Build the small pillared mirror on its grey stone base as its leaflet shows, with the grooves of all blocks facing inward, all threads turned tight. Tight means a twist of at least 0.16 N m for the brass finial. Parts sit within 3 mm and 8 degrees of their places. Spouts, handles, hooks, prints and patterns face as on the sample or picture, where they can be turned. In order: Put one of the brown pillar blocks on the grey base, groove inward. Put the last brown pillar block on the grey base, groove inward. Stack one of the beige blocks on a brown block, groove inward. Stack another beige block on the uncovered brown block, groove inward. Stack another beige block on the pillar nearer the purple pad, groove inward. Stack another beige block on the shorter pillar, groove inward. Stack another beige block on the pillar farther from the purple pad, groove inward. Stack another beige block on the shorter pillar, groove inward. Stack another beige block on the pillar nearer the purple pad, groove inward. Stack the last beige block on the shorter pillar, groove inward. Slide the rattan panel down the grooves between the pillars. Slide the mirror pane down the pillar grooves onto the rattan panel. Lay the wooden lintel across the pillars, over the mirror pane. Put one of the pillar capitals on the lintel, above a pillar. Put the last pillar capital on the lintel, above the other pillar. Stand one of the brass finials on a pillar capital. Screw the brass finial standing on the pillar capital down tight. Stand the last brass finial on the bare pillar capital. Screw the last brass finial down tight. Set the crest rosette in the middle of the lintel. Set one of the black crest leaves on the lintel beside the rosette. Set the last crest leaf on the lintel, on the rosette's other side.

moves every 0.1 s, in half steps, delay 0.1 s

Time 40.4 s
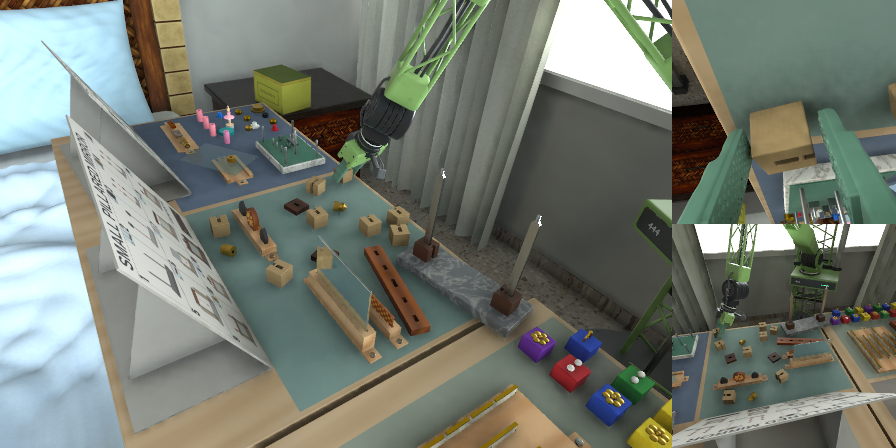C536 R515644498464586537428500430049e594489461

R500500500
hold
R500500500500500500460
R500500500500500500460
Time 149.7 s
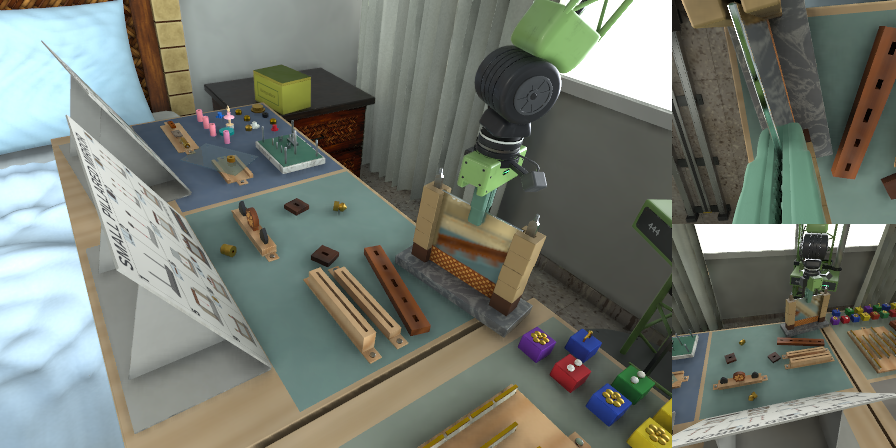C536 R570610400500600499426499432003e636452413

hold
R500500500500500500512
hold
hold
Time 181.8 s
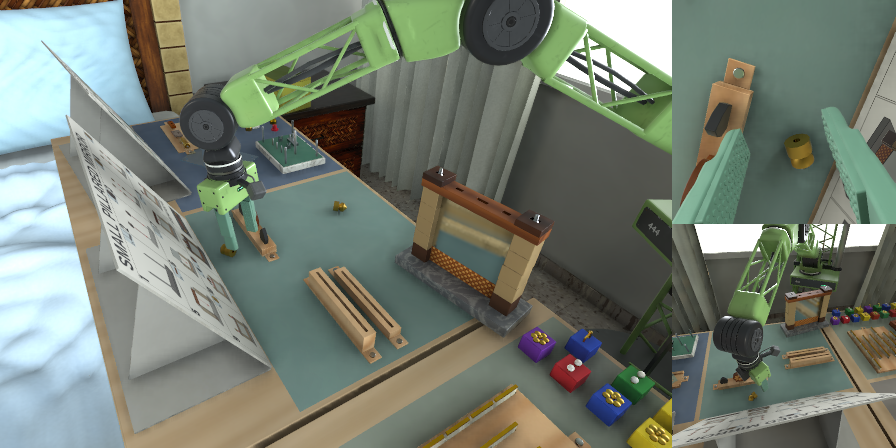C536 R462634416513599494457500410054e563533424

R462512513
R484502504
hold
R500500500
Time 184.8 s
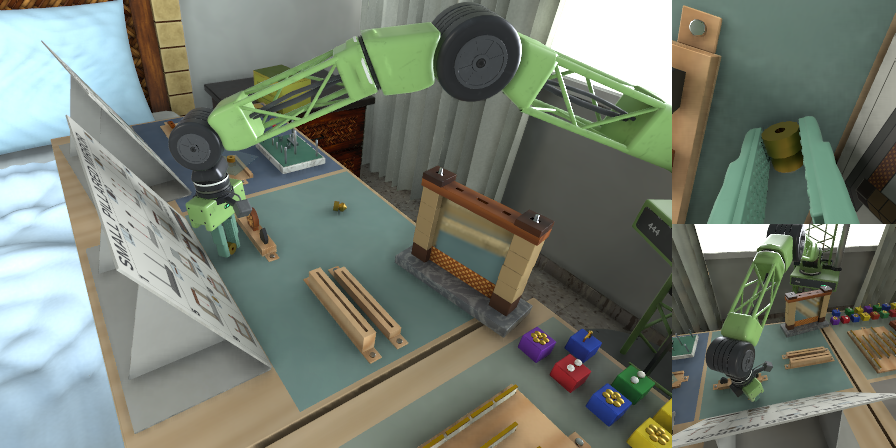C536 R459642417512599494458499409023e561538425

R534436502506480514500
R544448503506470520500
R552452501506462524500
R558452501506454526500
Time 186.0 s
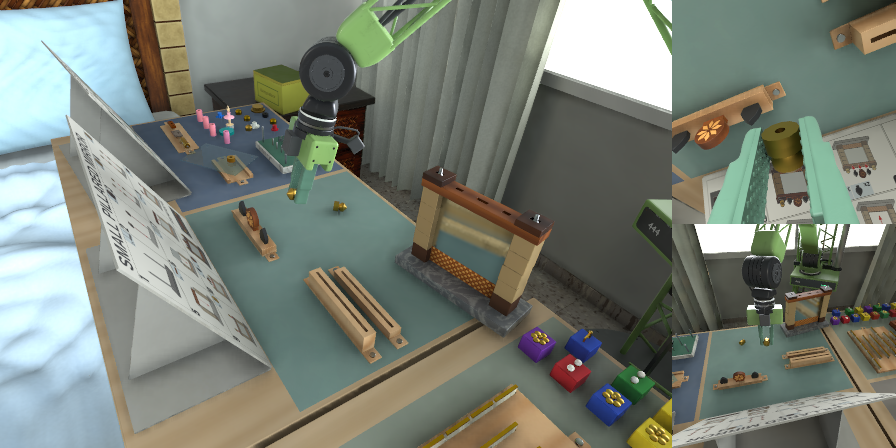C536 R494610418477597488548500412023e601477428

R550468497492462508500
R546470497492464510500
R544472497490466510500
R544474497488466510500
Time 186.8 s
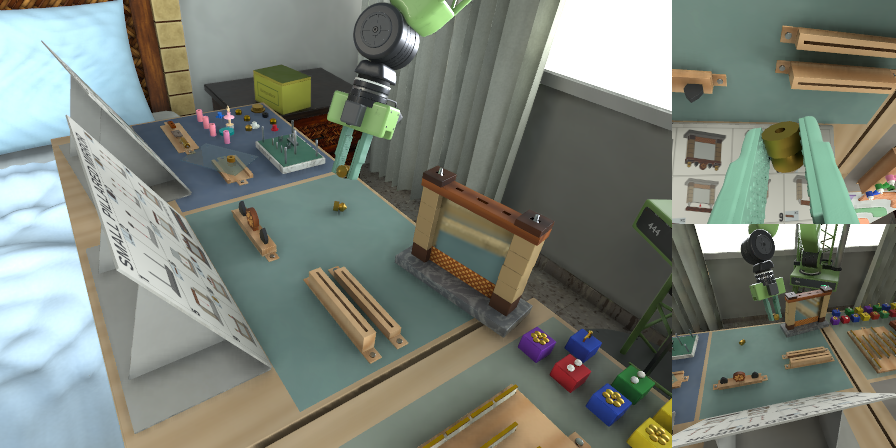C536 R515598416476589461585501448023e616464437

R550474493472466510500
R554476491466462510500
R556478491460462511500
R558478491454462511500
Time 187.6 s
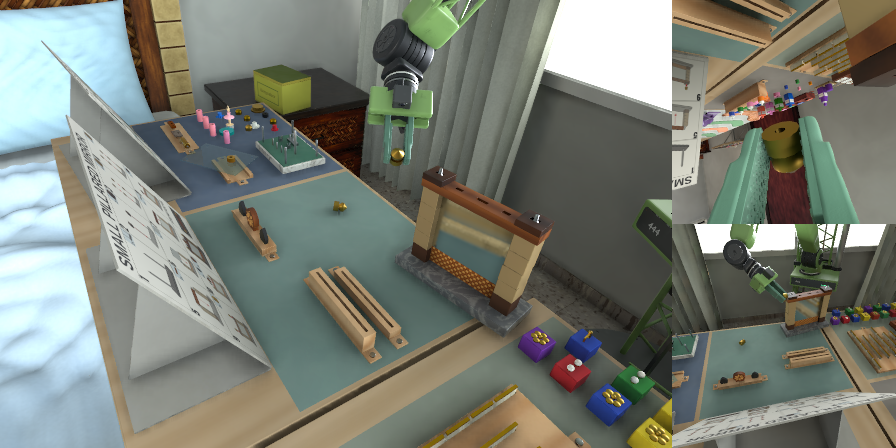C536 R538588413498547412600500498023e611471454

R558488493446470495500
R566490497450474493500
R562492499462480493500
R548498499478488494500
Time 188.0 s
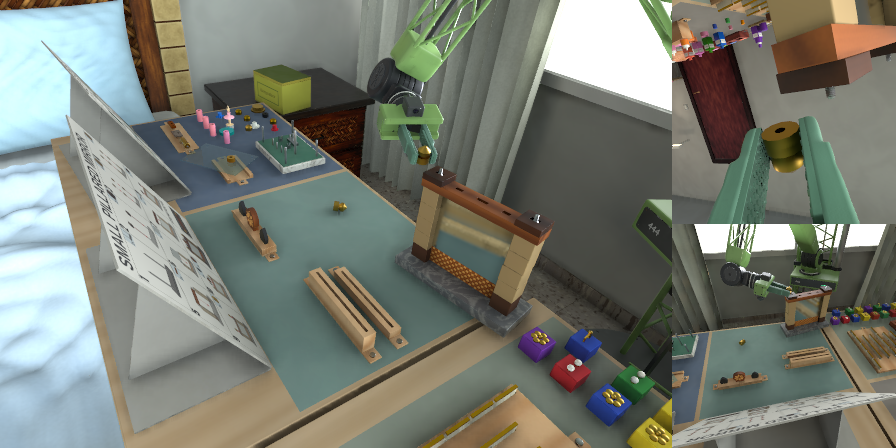C536 R551585412517512402598501517023e601481460

R532502498490494496500
hold
R504502500
hold
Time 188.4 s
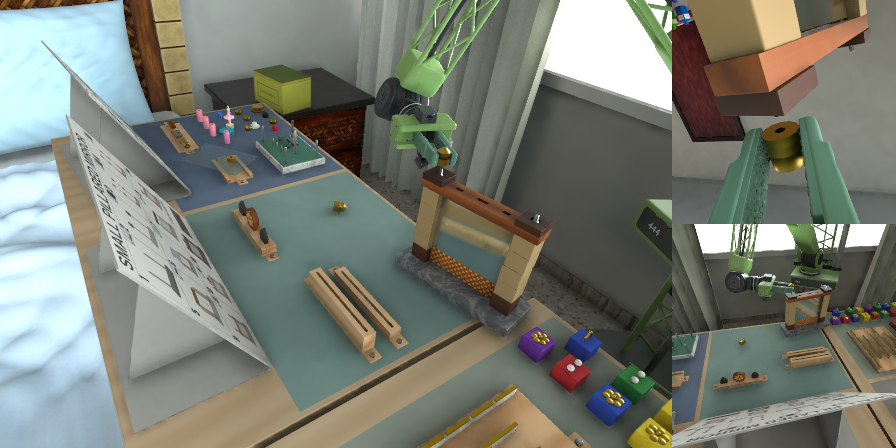C536 R556585411521504402598500521023e600482460

hold
R500502500
R500506500
R500510500
R500512500
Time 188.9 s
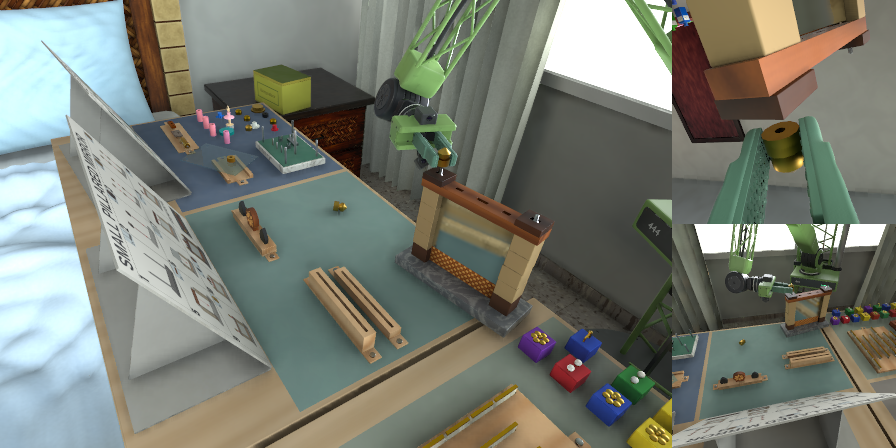C536 R557586412521505402598500521023e599483460

R500510500
R500510500
R500500500
R500494500
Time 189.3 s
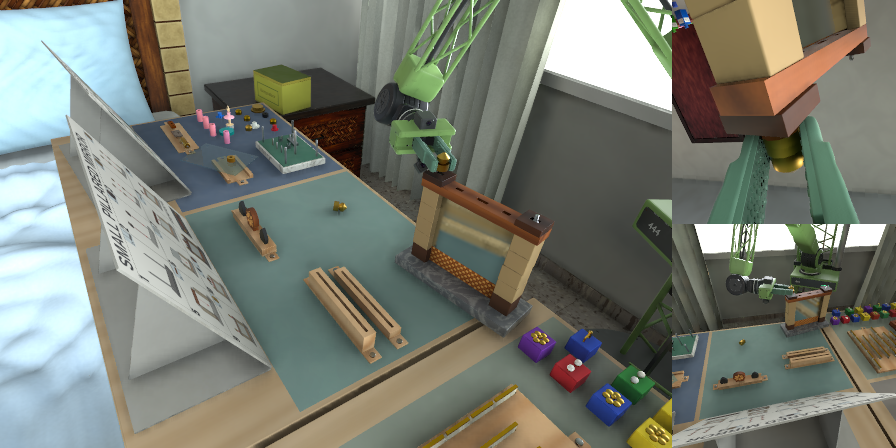C536 R557588411521504402598500521023e598484460

hold
hold
hold
hold
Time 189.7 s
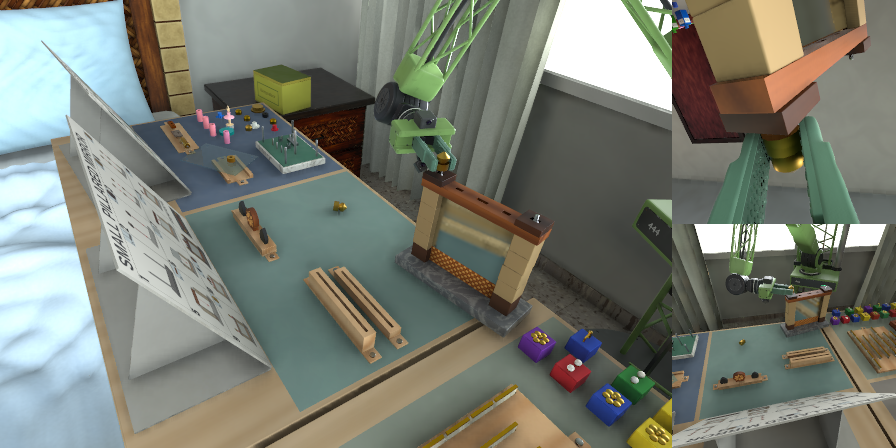C536 R557587411521505402598500521023e598483460

R500502500
R500504500
R500504500
R500504500
R500504500
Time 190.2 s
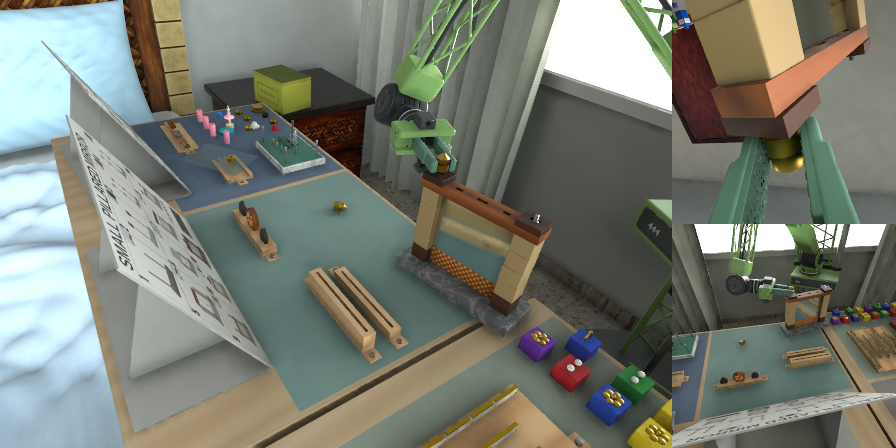C536 R557588411521505402598500521023e598484460

R500504498
hold
R500502500
hold
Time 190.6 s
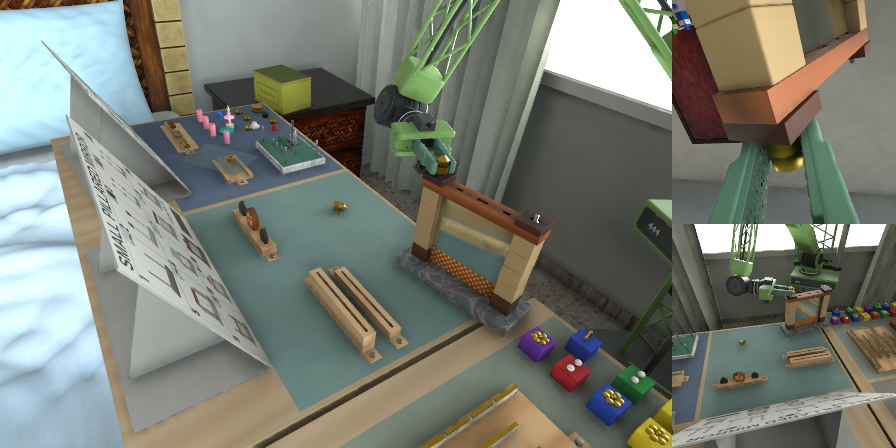C536 R557589411521505402598500521023e597484460

hold
R500500500498500500511
hold
hold
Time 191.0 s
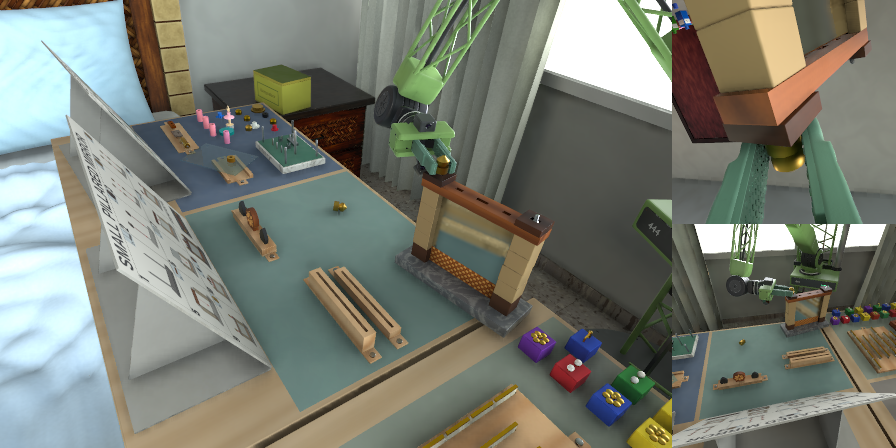C536 R557589411521504402598500521034e597485460

hold
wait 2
R500498500506500502500
R500498500510500502500
R500498500518500504500
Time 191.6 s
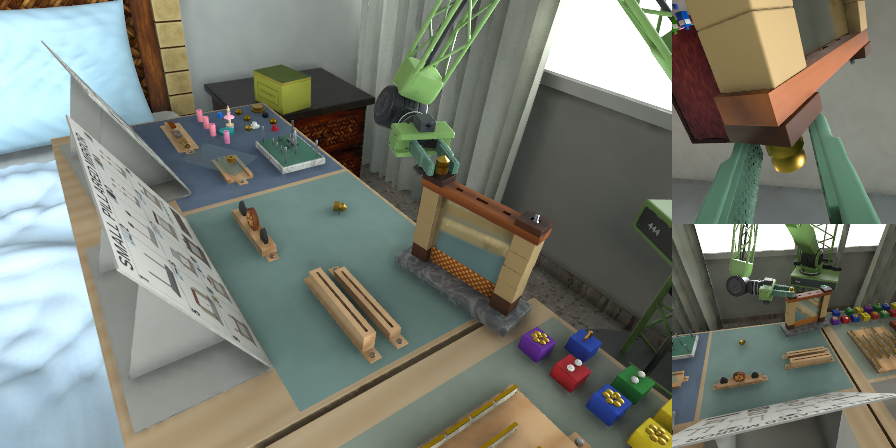C536 R557589411521507402598500521034e599483460

R498504502528500506500
R500502502534500508500
R498504502534500508500
R500504502536500508500
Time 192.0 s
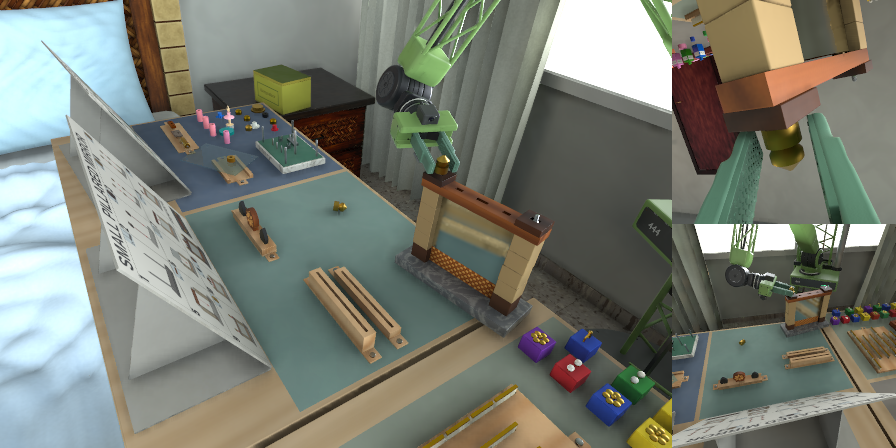C536 R556589412520525405598500521034e605476458

R500504504536500508500
R500504504536500508500
R498508504536500508500
R500506504538500509500
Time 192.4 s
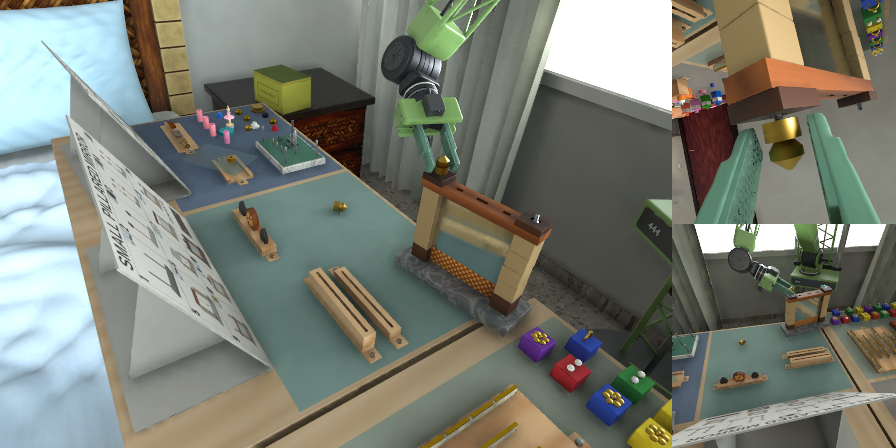C536 R556590412518553417598500521034e616465450

R498506506538500509500
R498506506536500508500
R498506504536500508500
R500506504536500508500
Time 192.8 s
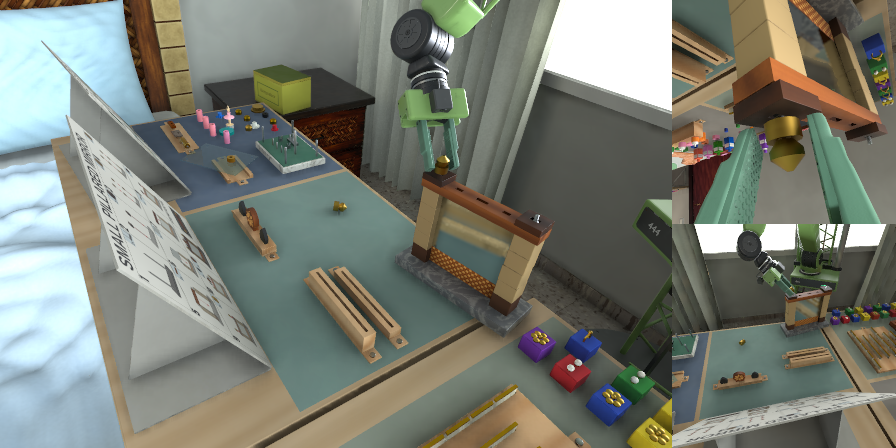C536 R556592413515572432598500521034e623460445

R500504504536500508500
R498506506536500508500
R498506506536500510500
R498504506536500508500
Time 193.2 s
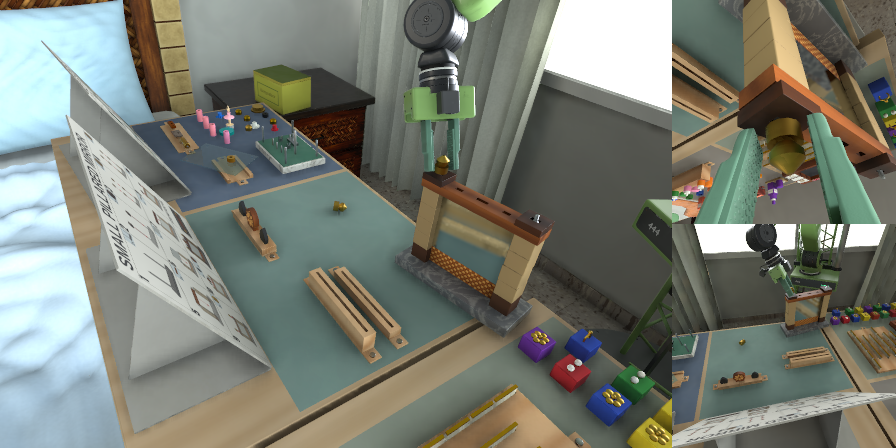C536 R556593415510588454598500521034e630454437

R500504506538500507500
R500504506538500507500
R500502506534500508500
R498504504530500508500
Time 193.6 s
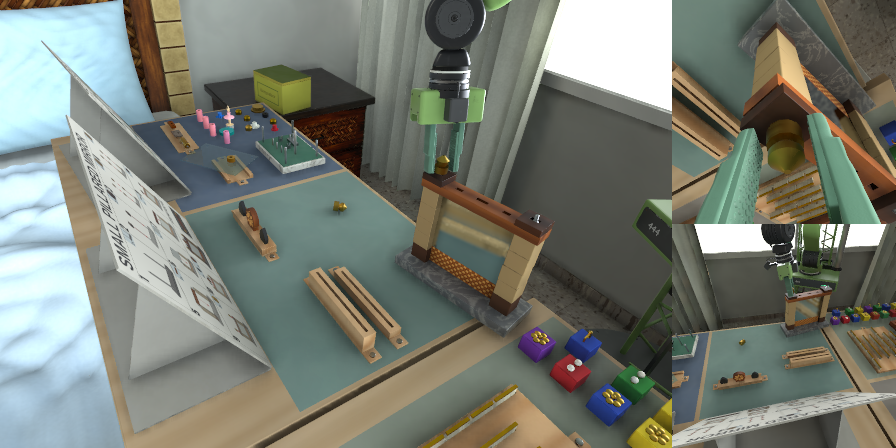C536 R556594416504599484598500521034e637451428

R498502502524500506500
R500502502516500504500
R500504504508500502500
R500500502504500500500
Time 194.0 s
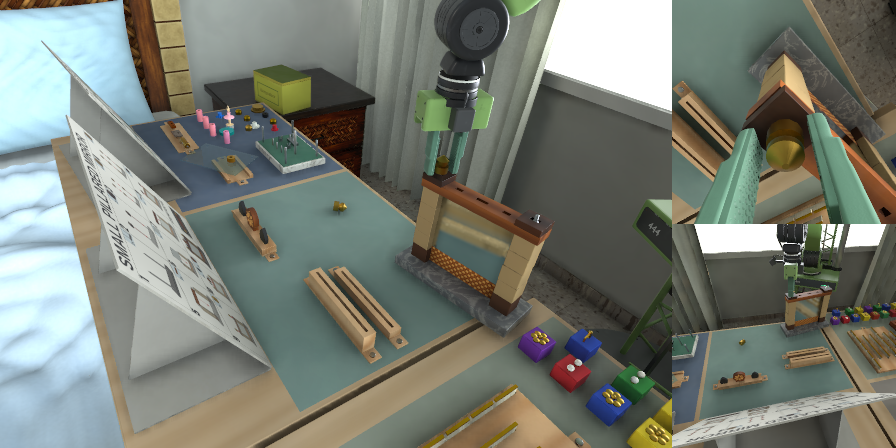C536 R555594417500600499598501521034e638450424

R500500500
hold
hold
R500500500500500500486
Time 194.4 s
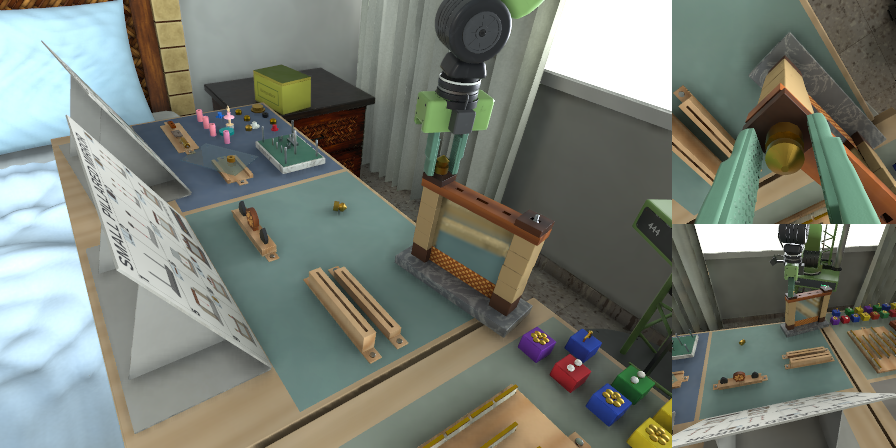C536 R555594417500600500598500521034e638450424

hold
hold
hold
hold
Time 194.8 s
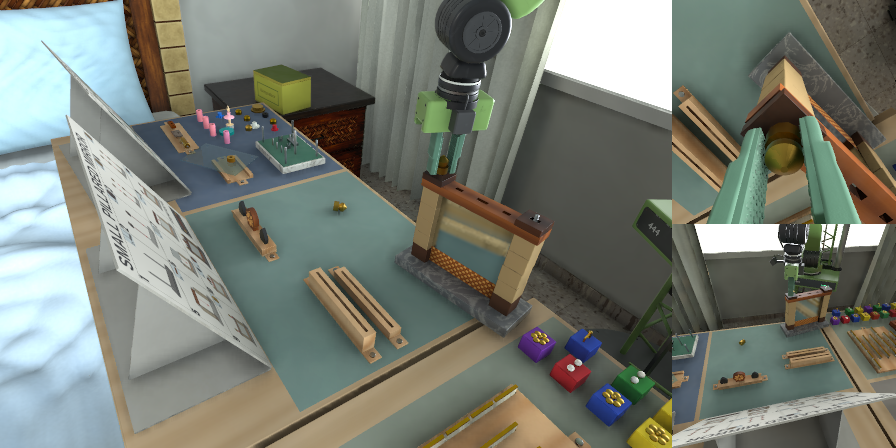C536 R555595417500600500598500521023e638450424

R500500500500500500495
R500500500500502500500
R500500500500516500500
R500500500500532500500
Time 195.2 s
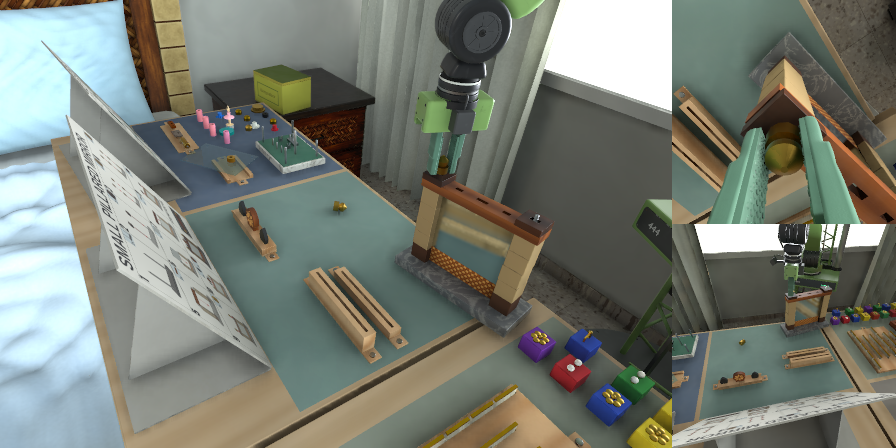C536 R555595417500600500599500516023e638450424

R500500500500554500500
R500500500500572500500
R500500500500580500500
R500500500500582500500
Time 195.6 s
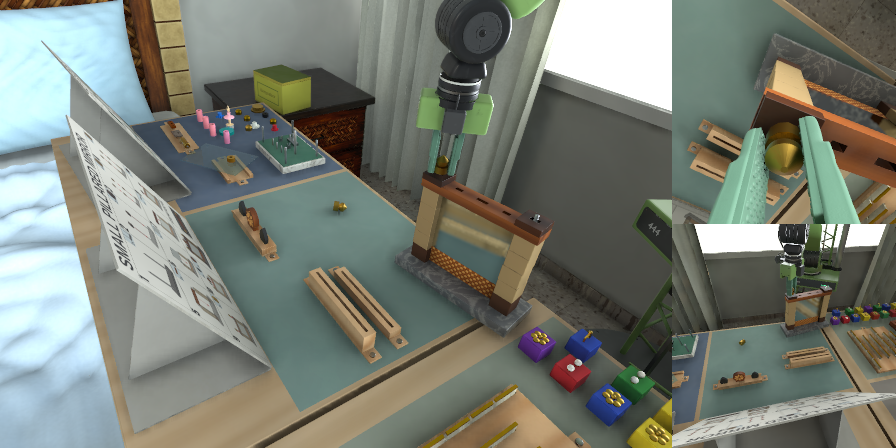C536 R555595417500600500594500467023e638450424

R498500500500582500500
R498500500500580500500
R498500500500580500500
R498500500500582500500
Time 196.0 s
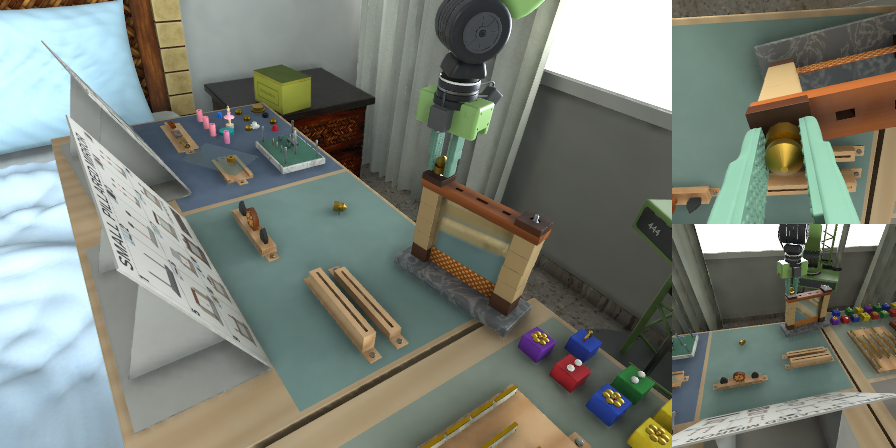C536 R555595417500600500558500418023e637450424

R498500500500582500500
R498500500500582500500
R498500500500580500500
R498500500500580500500
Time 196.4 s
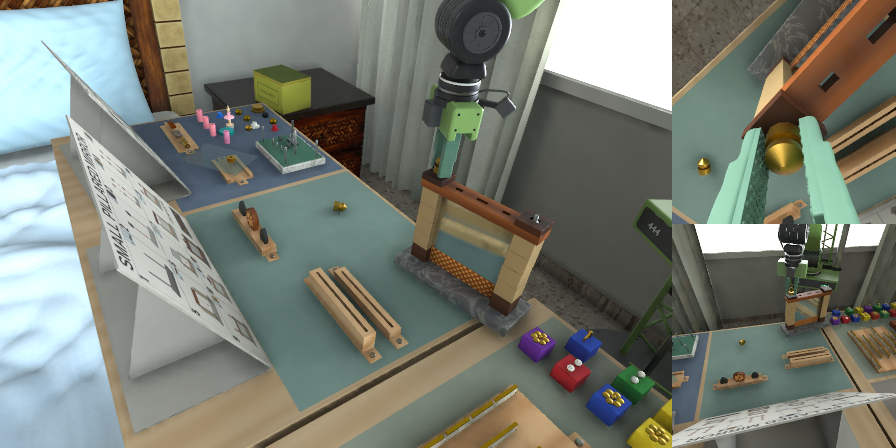C536 R555595417500600500499500400023e637450424

R498500502500582500500
R498500502500582500500
R498500502500582500500
R500500500500580500500
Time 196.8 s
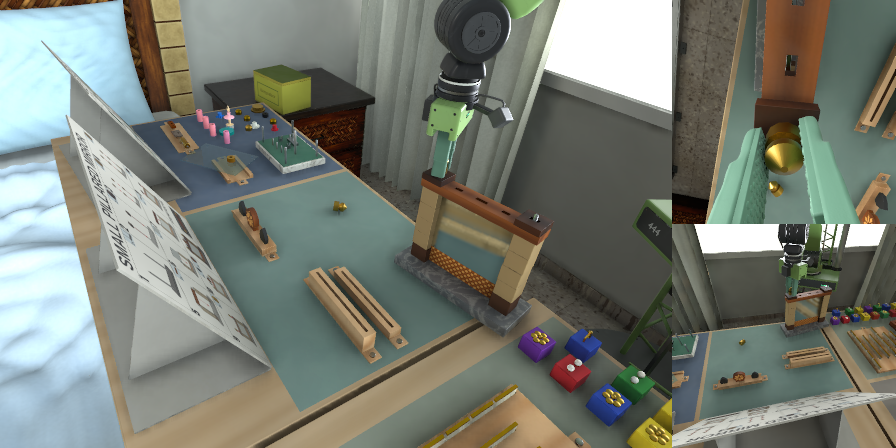C536 R555595417500600500441500420023e637450424

R500500502500580500500
R500500502500582500500
R500500502500582500500
R500500500500580500500
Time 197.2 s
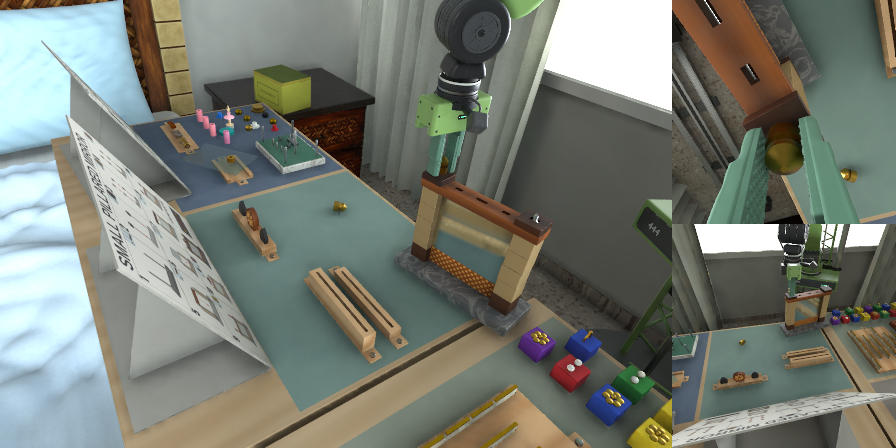C536 R555595417500600500405500469023e637450424

R500500500500580500500
R500500502500582500500
R500500502500582500500
R500500500500582500500
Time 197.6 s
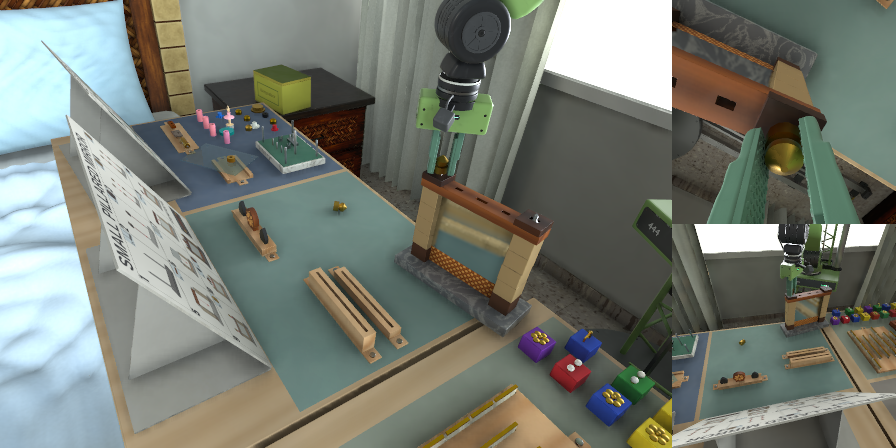C536 R555595417500600499405500530023e637450424

R500500500500582500500
R502500500500580500500
R502500500500580498500
R502500500500578498500
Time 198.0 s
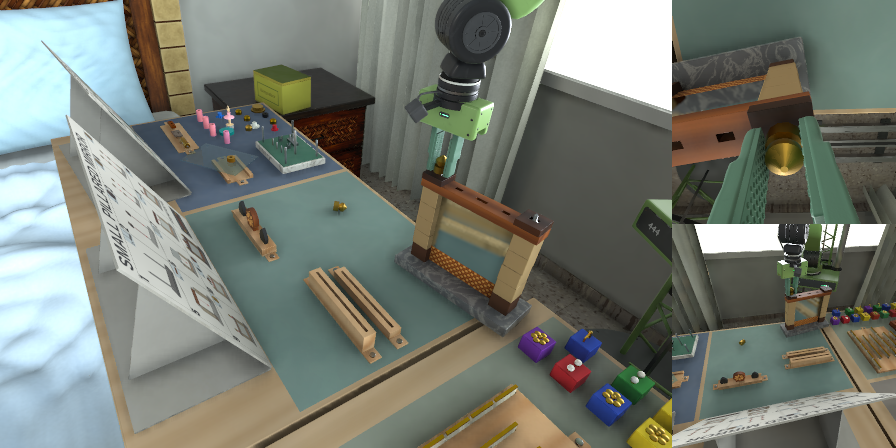C536 R555595417500600500440500580023e637450424

R500500500500562500500
R500500500500544500500
R500500500500522500500
R500500500500506500500
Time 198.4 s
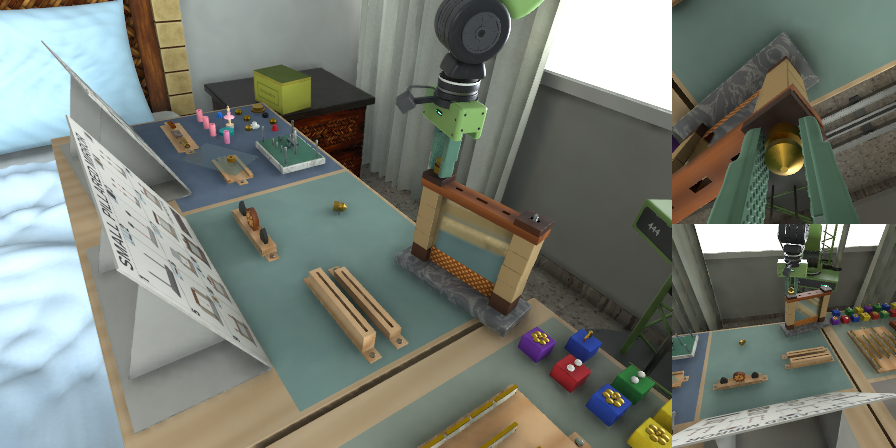C536 R555595417500600500471500596023e637450424

hold
hold
R500500498500500500510
R500500498500500500509
hold
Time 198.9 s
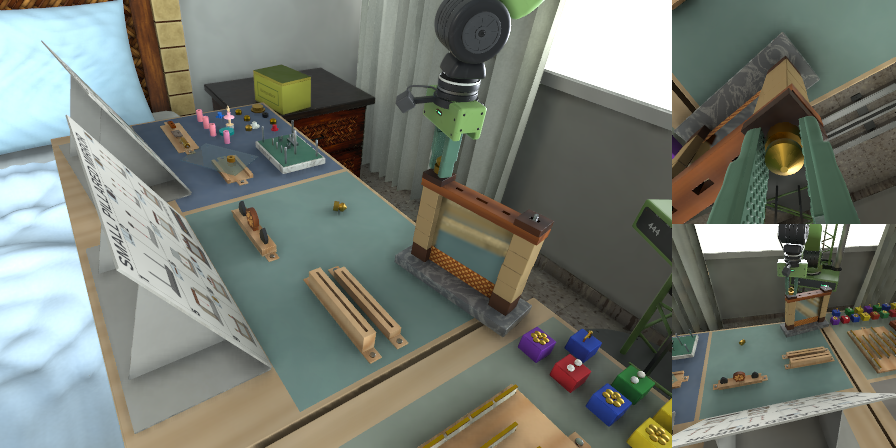C536 R555595417500600500471500596031e637450424

hold
R500500502500492500500
R500498500500476500500
R500498500500456500500
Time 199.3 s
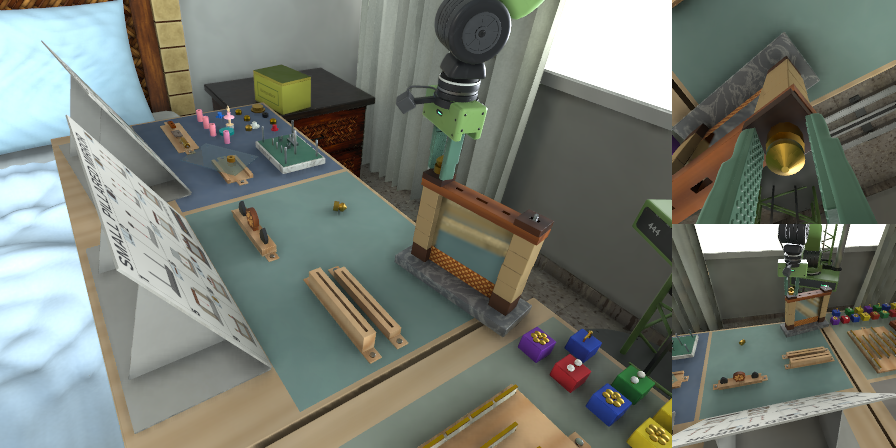C536 R555595417500600500463500593032e637450424

R500500500500436500500
R500500500500424500500
R500500500500420500500
R500500500500418500500
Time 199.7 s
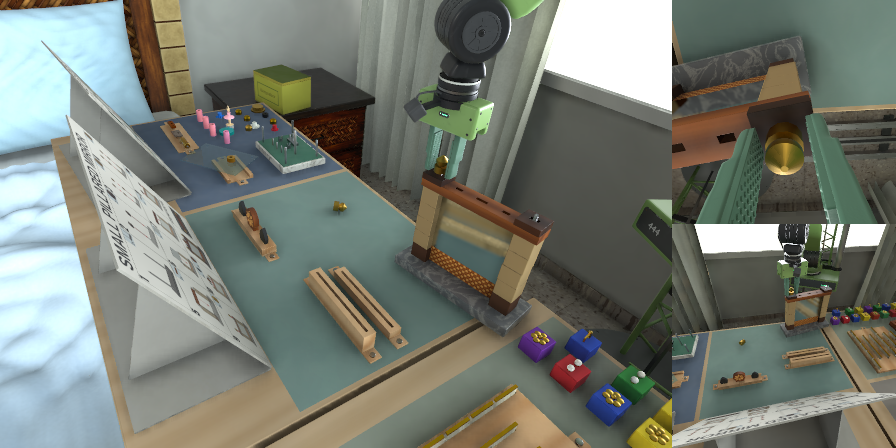C536 R555594417500600500425500567032e637450424

R500500500500418500500
R500500500500420500500
R500500500500420500500
R500500500500420500500
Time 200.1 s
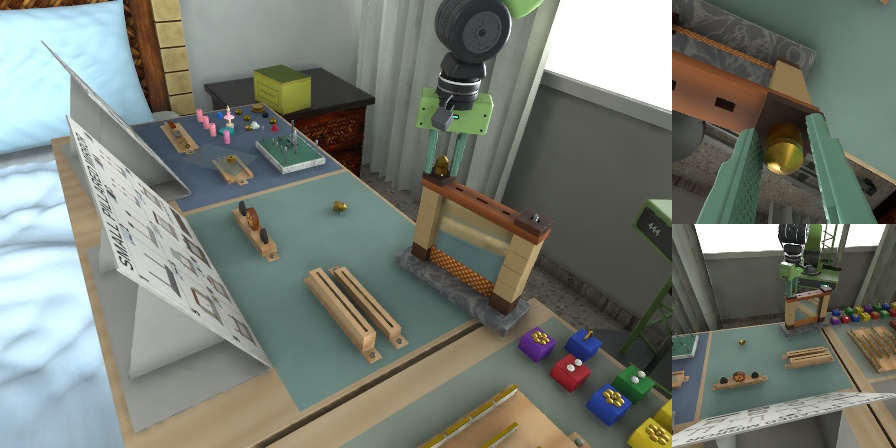C536 R555595417500600500400500503032e637450424

R500500500500420500500
R500500500500418500500
R500500500500418500500
R500500500500420500500
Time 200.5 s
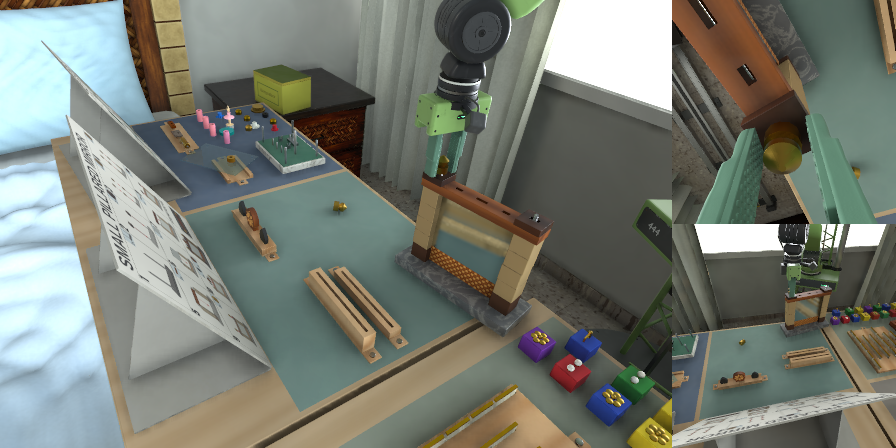C536 R555595417500600500417500444032e637450424

R500500500500420500500
R500500500500420500500
R500500500500420500500
R500500500500418500500
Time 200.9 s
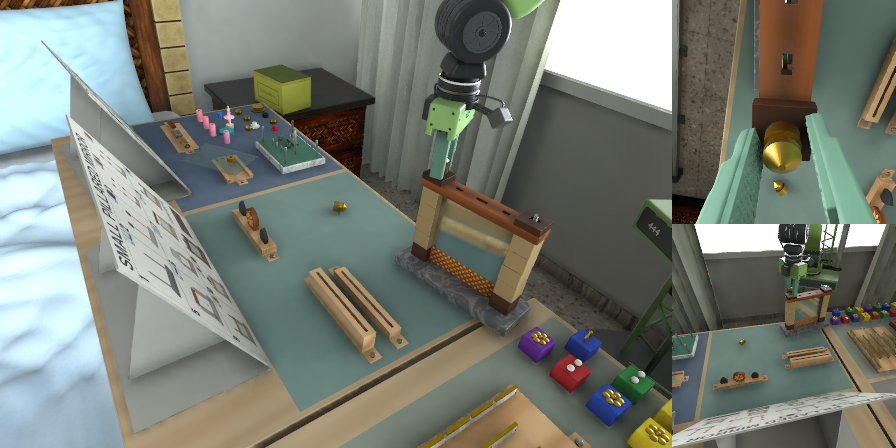C536 R555594417500600500464500407032e638450424

R500500500500418500500
R500500500500420500500
R500500500500420500500
R500500500500418500500
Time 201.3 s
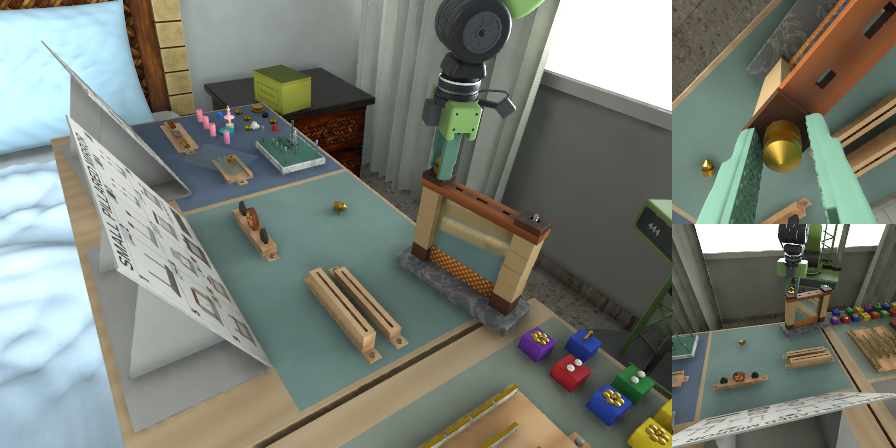C536 R555595417500600500526500403032e637450424

R500500500500418500500
R500500500500420500500
R500500500500420500500
R500500500500420500500
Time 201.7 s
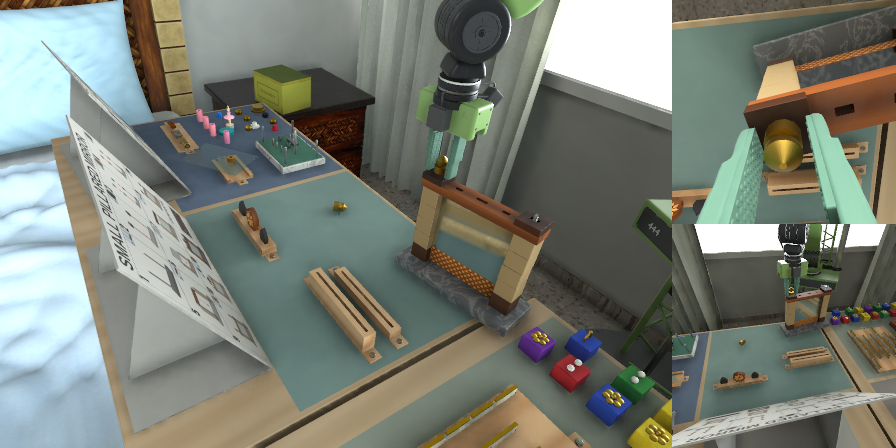C536 R555595417500600500577500436032e637450424

R500500500500420500500
R500500500500418500500
R500500500500418500500
R500500500500420500500
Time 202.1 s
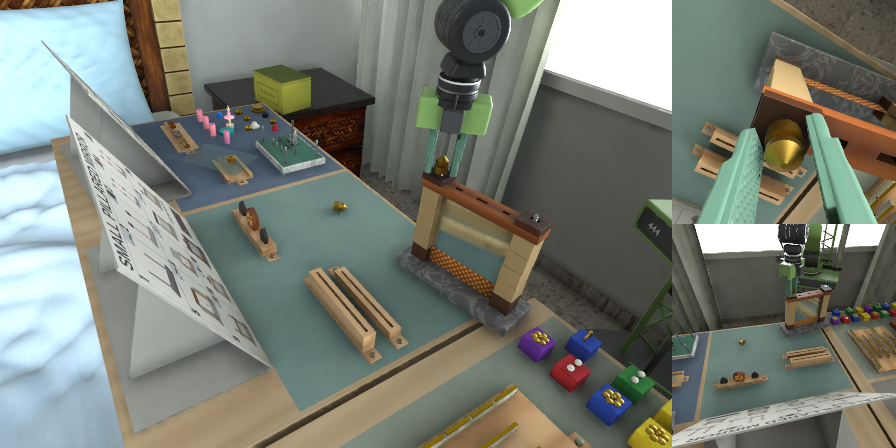C536 R555595417500600500600500493032e637450424

R500500500500420500500
R500500500500420500500
R500500500500418500500
R500500500500418500500
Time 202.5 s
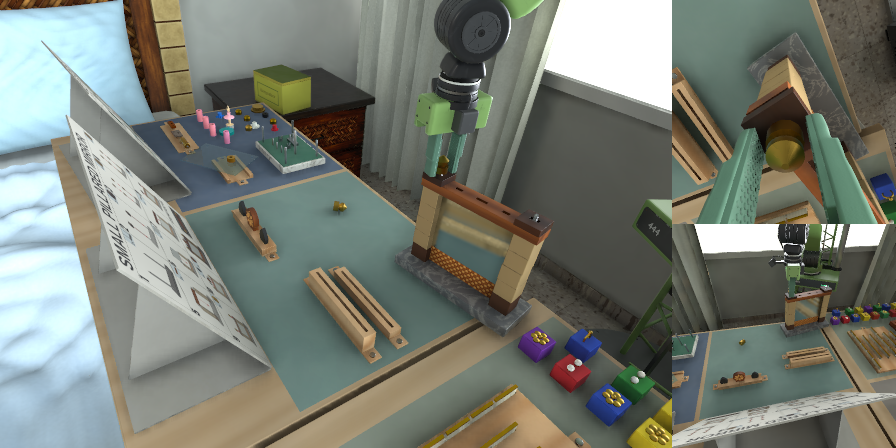C536 R555595417500600500585500552032e637450424

R500500500500420500500
R500500500500420500500
R500500500500420500500
R500500500498430500500
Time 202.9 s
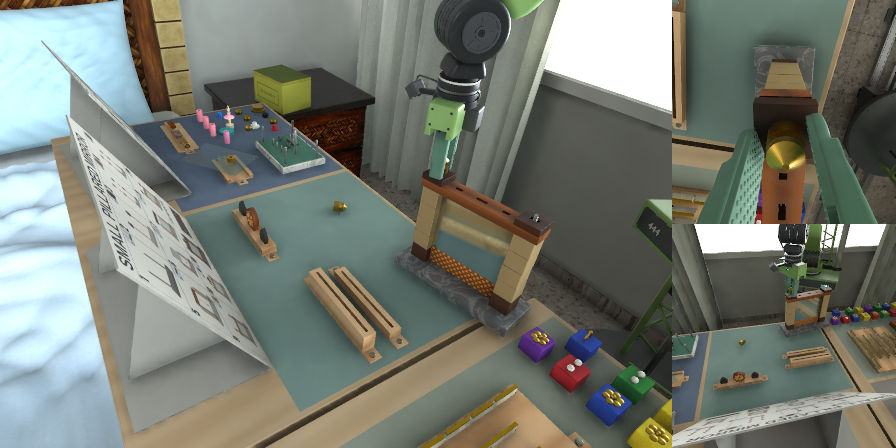C536 R555595417500600500539500592032e637450424

R500500500498446500500
R500500500500468502500
R500500500500488502500
R500498500500498500500
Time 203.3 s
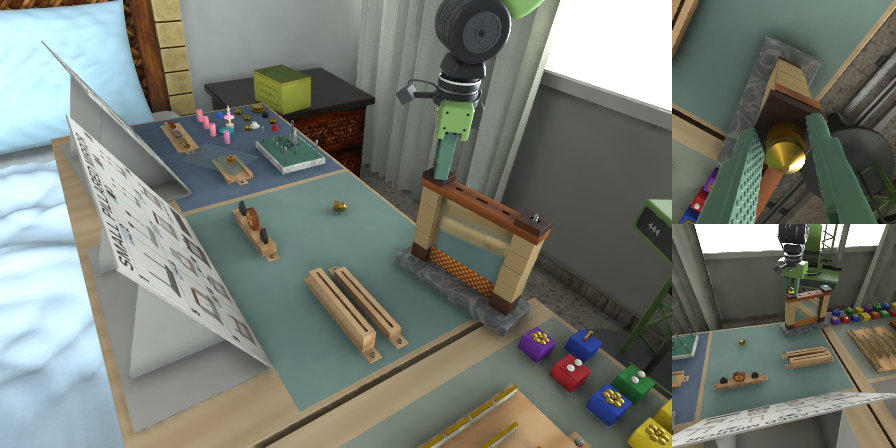C536 R555594417500600500513500599032e638450424

R500500500
hold
R500500500500500500488
hold
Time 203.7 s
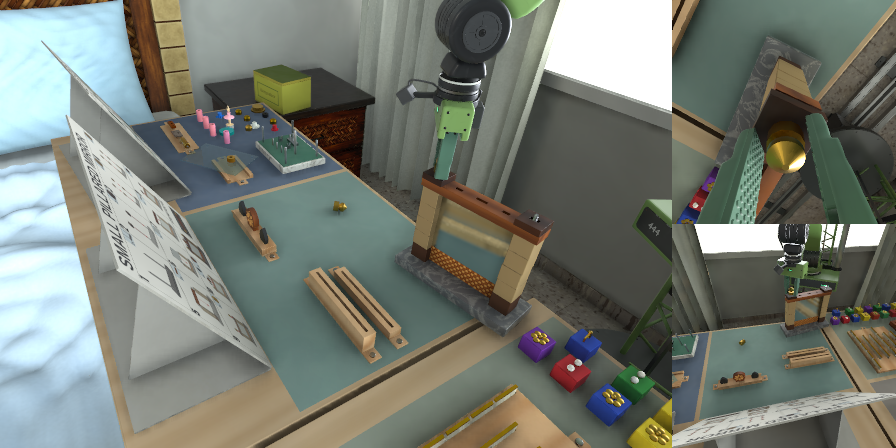C536 R555594417500600500513500599031e638450424

hold
hold
R500500500500508500497
R500500500500522500500
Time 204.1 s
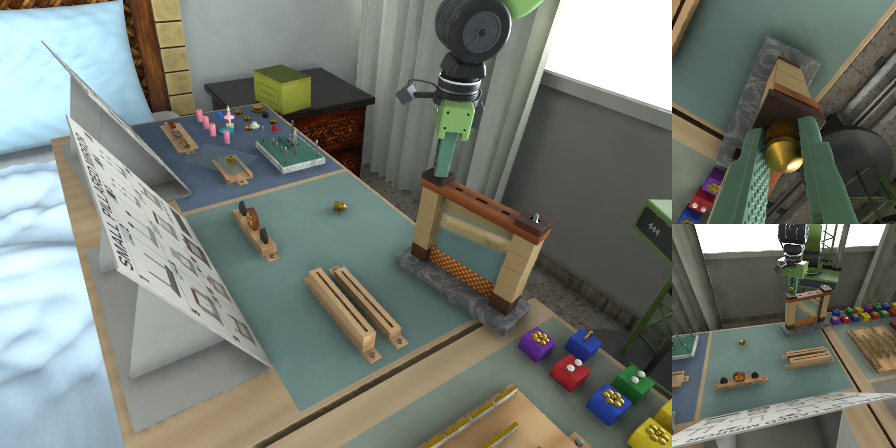C536 R555595417500600500516500599022e638450424

R500502500500544500500
R500502500500566500500
R500502500500576500500
R500502500500580500500
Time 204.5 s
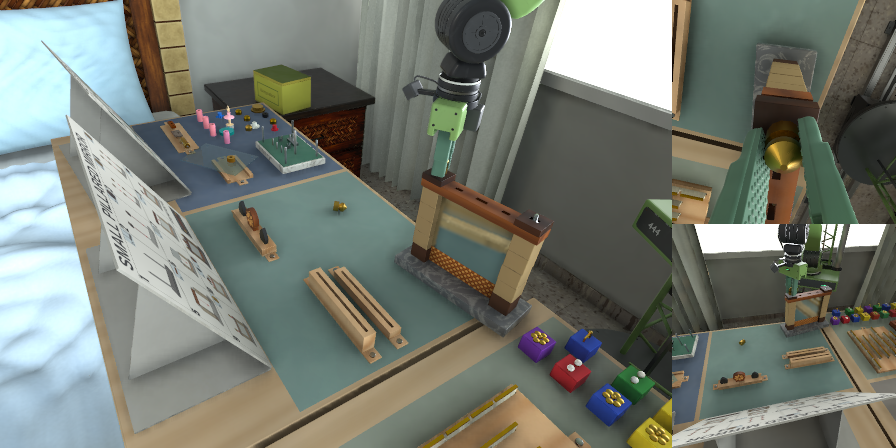C536 R555595417500600500557500582022e638450424

R500502500500582500500
R500502500500582500500
R500502500500582500500
R500502500500580500500
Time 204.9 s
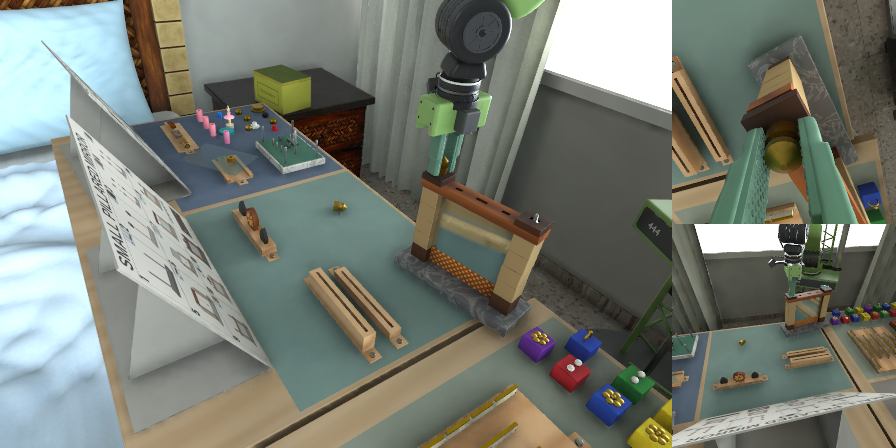C536 R555595417500600500594500534022e638450424

R500500500500580500500
R500500500500582500500
R500500500500582500500
R500500500500580500500
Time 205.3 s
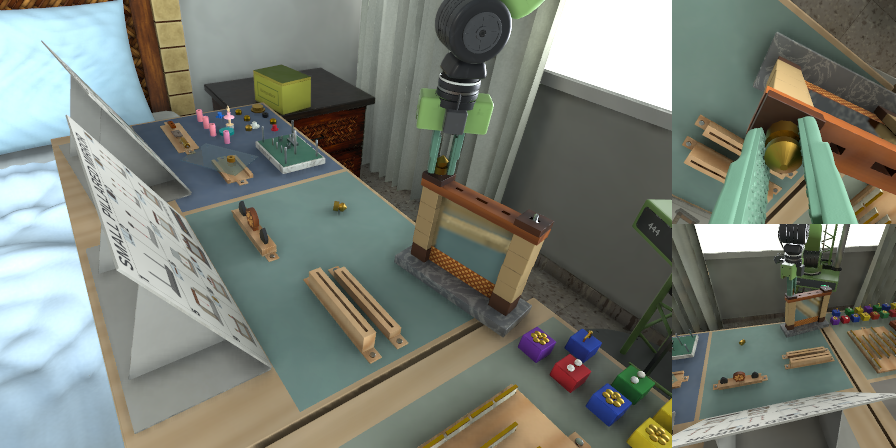C536 R555595417500600500596500472022e638450424

R500500500500580500500
R500500500498582500500
R500500500498582500500
R500500500500580500500
